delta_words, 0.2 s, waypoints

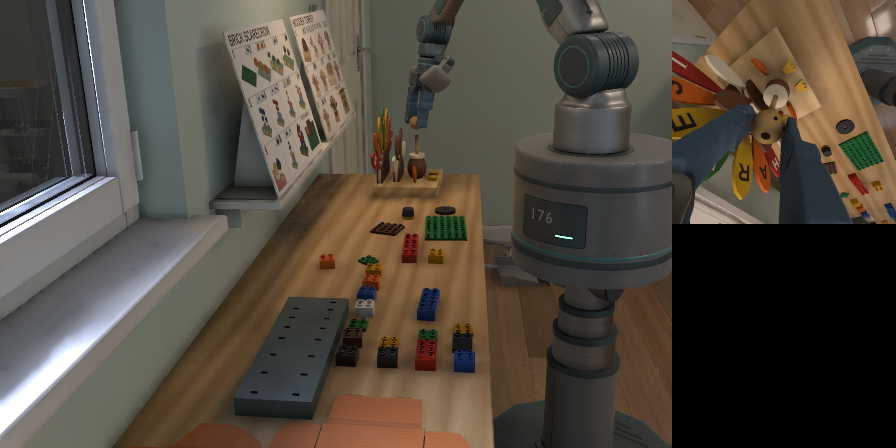R 217 379 2002, -16 98 -8, 46 0 -89, 38. Base. Camera 569, -1 31 95, 100 4 0

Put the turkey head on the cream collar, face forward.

R right 2 down 6 away 4 tipaway 0 close 10 B500500500
